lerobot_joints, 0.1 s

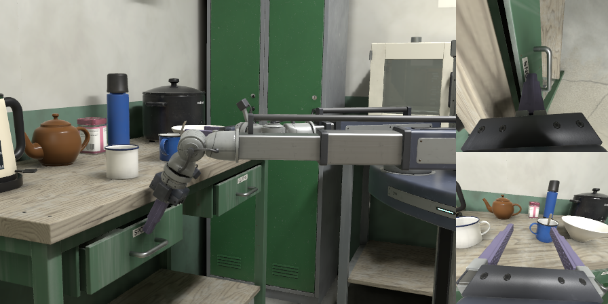R joints 4 3 11 -90 -51 -90, 600 -393 957, 57 -82 -1, -82 -57 0, 80. L joints -23 155 161 12 -63 65, 792 -193 752, 35 -35 -87, -62 61 -50, 0. Torso joints 469. Camera 1054 988 1122, -36 -92 -15, -93 36 1
{"right_j1.pos": 3.9, "right_j2.pos": 3.5, "right_j3.pos": 11.5, "right_j4.pos": -89.6, "right_j5.pos": -51.1, "right_j6.pos": -90.5, "right_grip.pos": 100, "left_j1.pos": -23.1, "left_j2.pos": 154.7, "left_j3.pos": 161.2, "left_j4.pos": 11.9, "left_j5.pos": -62.6, "left_j6.pos": 65.3, "left_grip.pos": 0, "t1.pos": 469.4}

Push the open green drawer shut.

{"right_j1.pos": 3.9, "right_j2.pos": 3.7, "right_j3.pos": 11.6, "right_j4.pos": -89.5, "right_j5.pos": -51.1, "right_j6.pos": -90.5, "right_grip.pos": 100, "left_j1.pos": -23.2, "left_j2.pos": 159.1, "left_j3.pos": 165.6, "left_j4.pos": 12.0, "left_j5.pos": -62.4, "left_j6.pos": 65.4, "left_grip.pos": 0, "t1.pos": 469.3}
